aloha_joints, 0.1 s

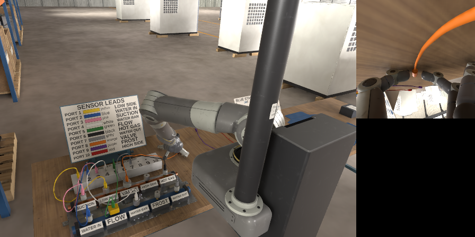R joints -29 92 -42 77 26 9 -22, 735 -148 9, 37 -51 -78, 89 44 13, 25, tips 0 -25 157, 30 123 159, 0 23 160, -30 123 159. Torso joints 983. Base. Camera -367 541 898, 76 -47 -45, -51 -86 3
[-0.498, 1.606, -0.740, 1.350, 0.455, 0.149, -0.389, 0.16, 0.000, -0.025, 0.157, 0.030, 0.123, 0.159, 0.000, 0.023, 0.160, -0.030, 0.123, 0.159, 0.983, 0.000, 0.000, 0.000]

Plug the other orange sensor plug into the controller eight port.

[-0.498, 1.609, -0.738, 1.348, 0.457, 0.148, -0.386, 0.11, 0.000, -0.021, 0.158, 0.030, 0.125, 0.157, 0.000, 0.018, 0.160, -0.030, 0.125, 0.156, 0.982, 0.000, 0.000, 0.000]
